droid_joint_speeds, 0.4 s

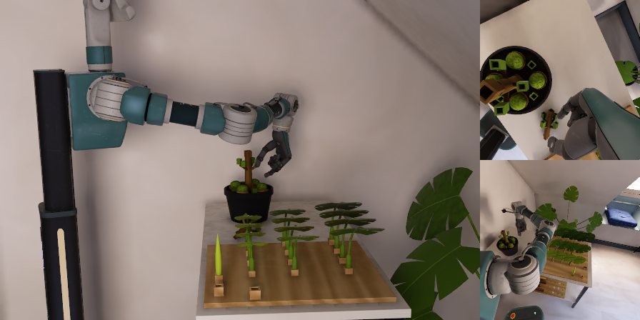R joints 76 18 -73 64 80 -103 41, 552 -30 200, -74 -3 -67, 67 6 -74, 19, tips 15 23 124, 15 72 126, 6 44 74, -10 40 66, -22 39 60. Torso joints 737. Base. Camera -196 -1810 594, 35 92 -19, 93 -36 -2

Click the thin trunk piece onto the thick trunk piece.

[-0.07, 0.04, -0.17, 0.03, -0.28, -0.05, 0.56, 0.80, 0.000, 0.000, 0.000, 0.000, 0.000, 0.000, 0.000, 0.000, 0.000, 0.000, 0.000, 0.000, 0.000, 0.000, 0.000, 0.000, 0.000, 0.000, 0.000]
